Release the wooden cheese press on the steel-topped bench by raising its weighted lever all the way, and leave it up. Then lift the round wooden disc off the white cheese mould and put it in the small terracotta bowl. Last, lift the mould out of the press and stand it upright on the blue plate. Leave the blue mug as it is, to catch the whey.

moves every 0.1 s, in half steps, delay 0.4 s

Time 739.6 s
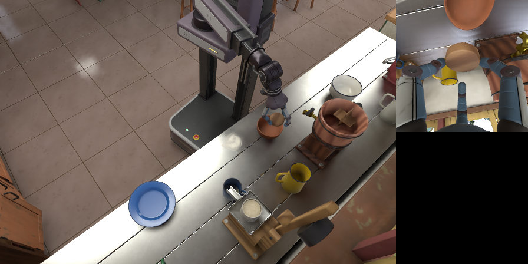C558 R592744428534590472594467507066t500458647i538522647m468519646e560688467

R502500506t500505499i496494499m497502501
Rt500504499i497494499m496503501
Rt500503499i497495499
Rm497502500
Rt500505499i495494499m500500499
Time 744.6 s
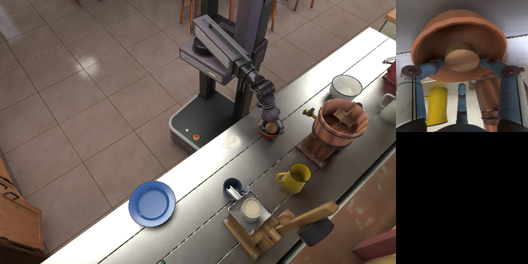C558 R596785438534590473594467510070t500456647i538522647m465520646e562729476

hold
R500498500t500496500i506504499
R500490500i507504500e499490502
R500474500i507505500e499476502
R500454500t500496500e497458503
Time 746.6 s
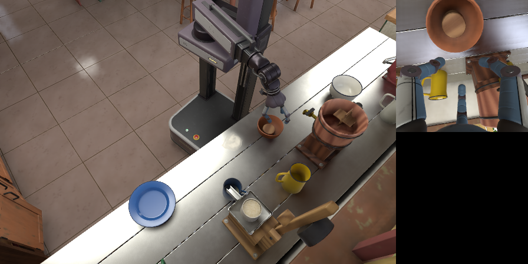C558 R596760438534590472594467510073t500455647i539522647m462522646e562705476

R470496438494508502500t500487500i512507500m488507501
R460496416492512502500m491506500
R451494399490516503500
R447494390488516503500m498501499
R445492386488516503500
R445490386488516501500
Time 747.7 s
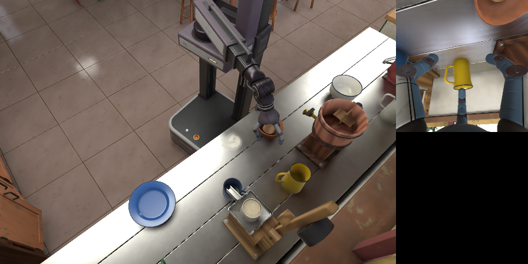C558 R581758406528587458595469499100t500442647i550529647m450529647e554705453

R444484389485516500500
R444484389487516499500
R444484389487516499500
R446482388487516499500
R446480388485516498500
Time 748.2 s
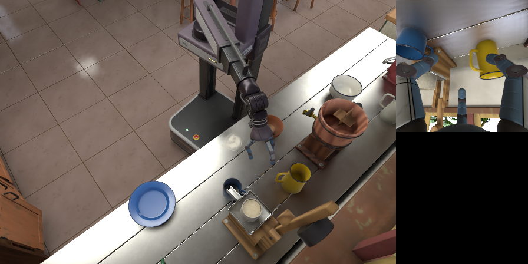C558 R568755381521582447595470491100t500442647i551529647m450529646e547705435

R450480394485514498500
R452482403487512497500
R462486423489510499500
R472490445494508500500
R486492471
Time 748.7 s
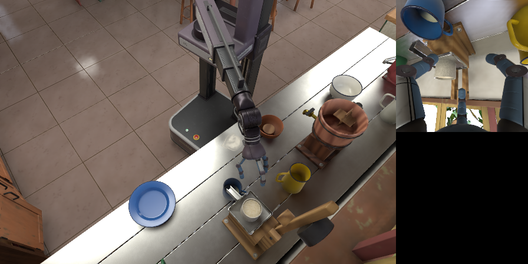C558 R556751356515576437593467483100t500442647i551529647m450529646e541705417

R494496487498502501500
hold
hold
hold
R502506491504500501500
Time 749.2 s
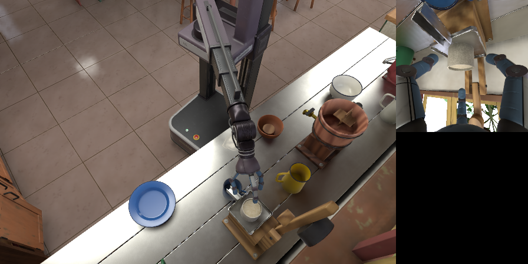C558 R549749342512572432591465479100t500442647i551529647m450529646e538704408

R504514478511500501500
R506526463519500503500
R507534452524500504500
R507538450530500504500
R508538454533500505500
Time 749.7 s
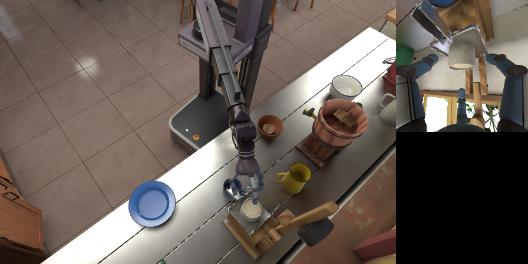C558 R549750340511574433592466478100t500442647i551529647m450529646e538705406

R507534465533500505500
R506528476531500506500
R503522487524500504500
R500514494518500503500
R499508498
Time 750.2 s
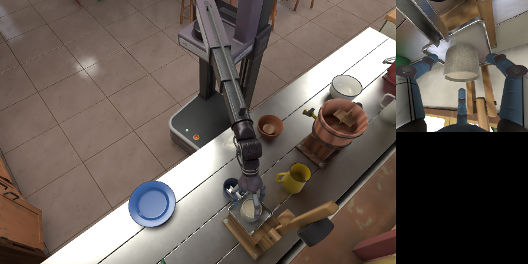C558 R551758331508587451593475472100t500442647i551529647m450529646e541705386

R500502500504500501500
R500500500
hold
hold
Rt500507500i496498500m505497500
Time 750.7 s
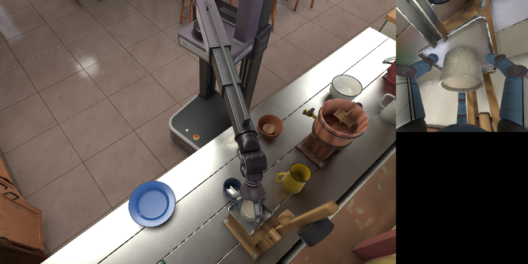C558 R551761329506592462593481469100t500442647i551529647m450529646e543705377

Rt500512500i491495500m510494500
Rt500512500i490494500m511494500
Ri490494500m511494500
Rt500504500i490494500m504498500
Rt500498500i496497500m499500500
Rt500503499i497498499m504497499
Rt500509498i491495498m512493498
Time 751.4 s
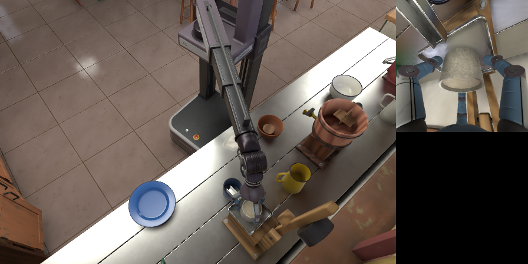C558 R551761329507592462593481469079t500453647i542525647m459524646e543705377

Rt500515497i485491496m519490496
Rt500515497i483491496m519490496
Rm517490496
hold
Rm517489496
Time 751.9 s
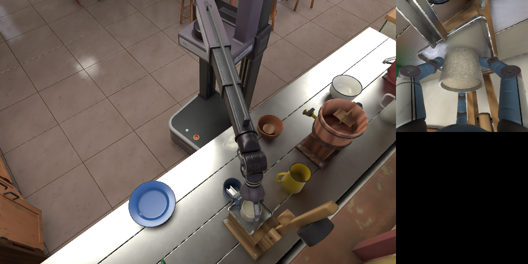C558 R551762329506592462593481469073t500455646i539522647m462522646e543705377

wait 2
R500494500
R500482500e500482500
R500466500e500466500
R499454502e500456500
R499456502e501458502
R501470502e500472500
Re500488500
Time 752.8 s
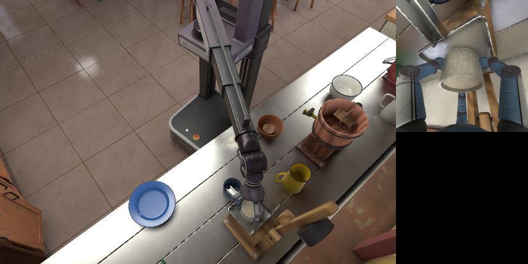C558 R551760329507592462593481469073t500455646i538522647m462522646e543702377

R500498500
hold
hold
hold
R485500504500502500500
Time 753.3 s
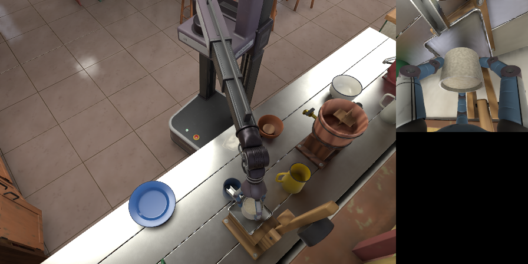C558 R551753329507592462593481469073t500455646i538522647m462522646e543696377

R464500506500504500500
R433500512500508500500
R409500515500512500500
R391500520500514500500
R383500520502516499500
R379500521502516499500i484490496m516489496
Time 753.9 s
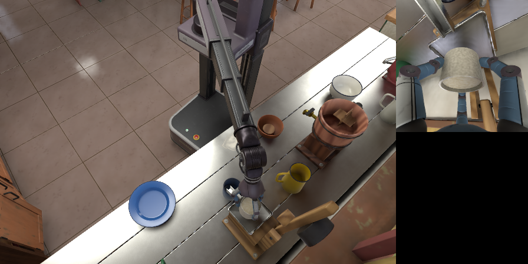C558 R546753330506592462592481467073t500455646i538522647m462522646e539697378

R377500522501516502500
R377500522501516502500
R377500522501516502500
R375500522500516500500
R375500522500516500500
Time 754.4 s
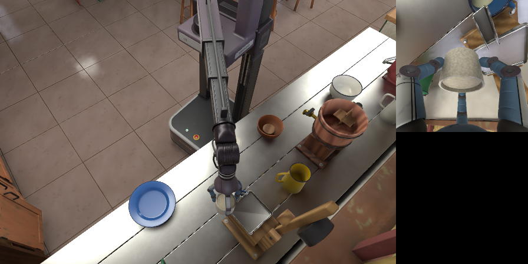C558 R520754334502593462588481456073t500455646i539522647m462522646e518697382

R377498522500516500500
R379498519500516500500
R379500519500516500500
R377498522501516502500
R377498522499516502500
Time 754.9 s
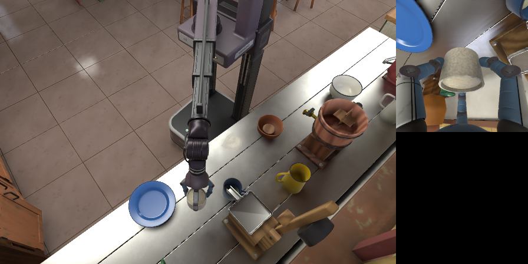C558 R493754339497593463582481446073t500455646i539522647m462522646e497697387

R377498522499516502500
R385500520498516501500i483491496m516488496
R395500519500514500500
R417498515500512500500
R441498510
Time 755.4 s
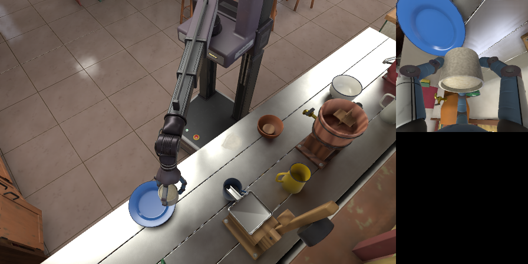C558 R465753344492592463575481436073t500455646i539522647m462522646e476696391

R469498507
hold
R498500501
hold
R502500499500502500500
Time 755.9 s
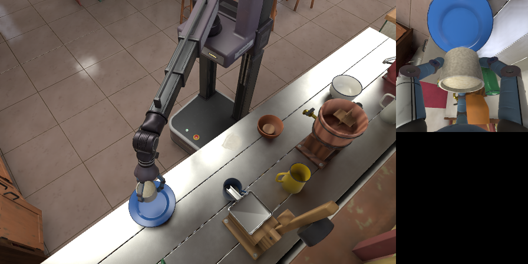C558 R448753347489592463570481431073t500455646i538522647m462521646e462696393

hold
hold
hold
R498508501e499510504
R500520500e499522504
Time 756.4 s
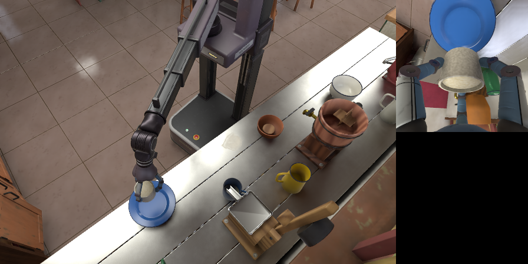C558 R448753347489592464569481430073t500455646i538522647m462521646e462696393

R500536500e499538502
R500550500e500546500
R501562502e499552496
R501564502e497554497
R501564502e499554498
R500564500i484490496e499554498
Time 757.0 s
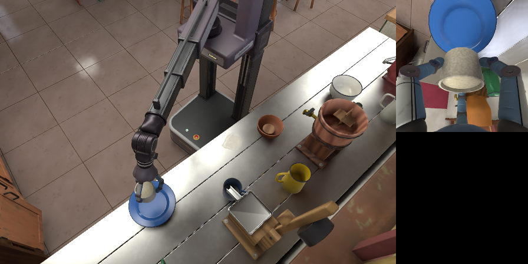C558 R448757346489592464569481430073t500455646i538522647m462521646e462702393

R500562500e500554500
R500562500e500554500
R500562500e501554502
R500562500e498554501
R500562500e498554501
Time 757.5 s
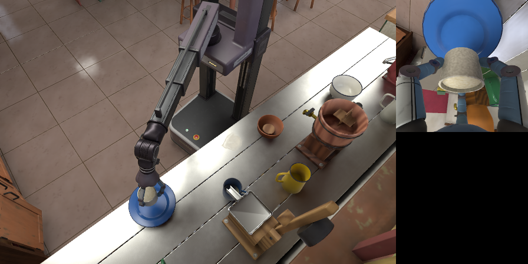C558 R448770347489593465569482430073t500455646i538522647m462521646e462714392

R501562502e499554502
R501554502e502554506
R501540502e502546508
R500522500e502528506
Re501510502
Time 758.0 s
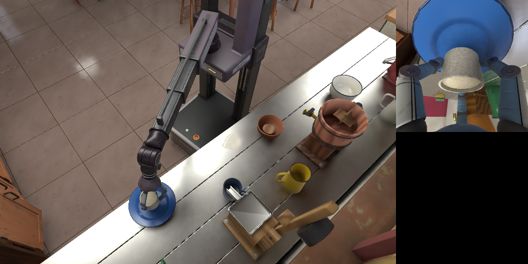C558 R448783346489593465569482430073t500455646i538522647m462521646e462727392

hold
hold
R500502500t500507499i491494498m509493498
Rt500501500i499499500m501499500
Rt500499500i501500500m499500500
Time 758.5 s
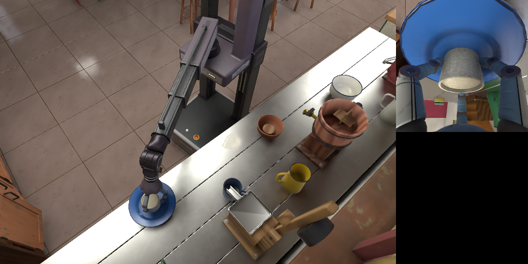C558 R448789347489592464569481430072t500455646i538522646m462521646e462732393

Rt500499500i501501500m499501500
Rt500498500i502501500m499501500
Rt500498500i502501500m498501500
Rt500492500i508504500m493504500
Rt500492500i508504500m492505500
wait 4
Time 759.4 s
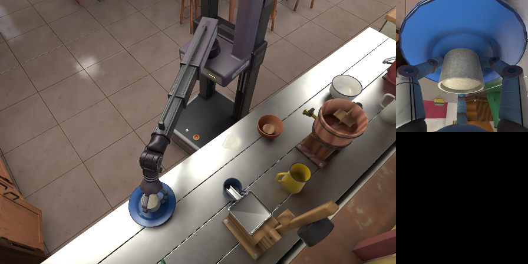C558 R448789347489592464569481430086t500448646i544525646m456524647e462732393

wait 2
R500498500
R500488500e499488502
R500472500e499472502
R500454500e499458504
R500438500e500448508
R500430500e503444510
R500432500e503446510
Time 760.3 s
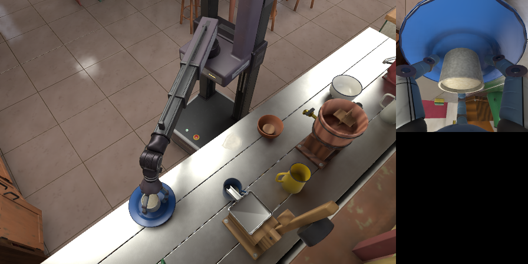C558 R448788347489592464569481430095t500444646i548527646m452527647e462731393

R500434500e500446506
R500436500e499446502
R500436500e499446502
R500436500e499446502
R500438500e498446501
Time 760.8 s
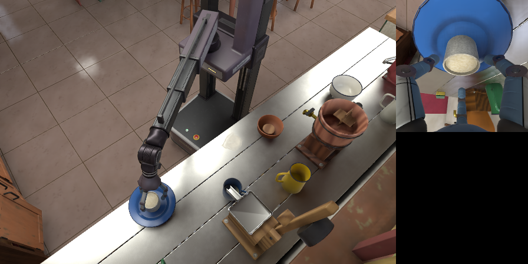C558 R448776347488592462569480431095t500444646i548527646m452527647e462718394

R500448500e496446495
R500464500e496462495
Re497482497
hold
hold
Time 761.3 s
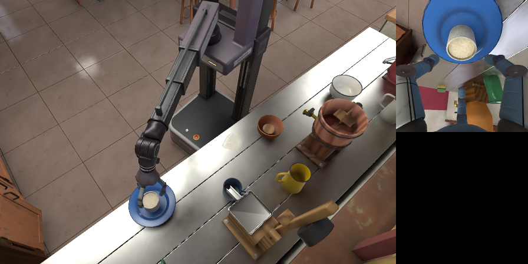C558 R448764347488592462569480431095t500444646i548527646m452527647e462706393

hold
hold
hold
hold
hold
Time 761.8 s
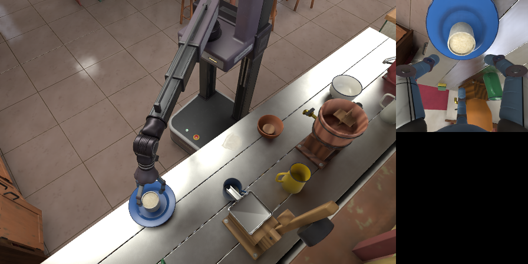C558 R448760347489592464569481430095t500444646i548527646m452527647e462704393

hold
hold
hold
hold
hold
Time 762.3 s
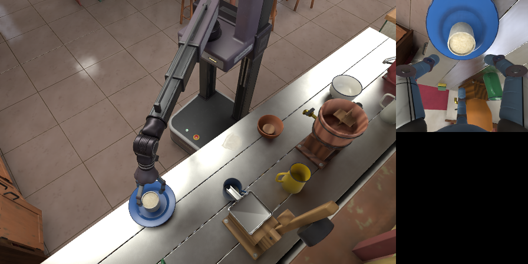C558 R448760347489592464569481430095t500444646i548527646m452527647e462704393

done
